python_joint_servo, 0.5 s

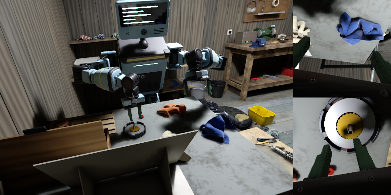R joints 127 31 -97 91 -84 85 48, 556 -148 76, 0 3 -100, 19 -98 -3, 40. L joints 114 44 -67 110 -114 90 -127, 588 195 173, 52 -8 -85, 14 99 -1, 110. Torso joints 360. Base. Camera 1360 -221 558, -90 16 -42, 20 98 -7
right.servo_j([2.211, 0.548, -1.688, 1.580, -1.464, 1.486, 0.837])
right.gripper.move(0.040)
left.servo_j([1.983, 0.764, -1.171, 1.914, -1.997, 1.572, -2.217])
left.gripper.move(0.110)
torso.move(0.360)
base.move(0.000, 0.000, 0.000)

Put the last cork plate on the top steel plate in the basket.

right.servo_j([2.238, 0.782, -1.731, 1.791, -1.489, 1.480, 0.819])
left.servo_j([1.974, 0.765, -1.176, 1.915, -2.002, 1.566, -2.216])
torso.move(0.363)
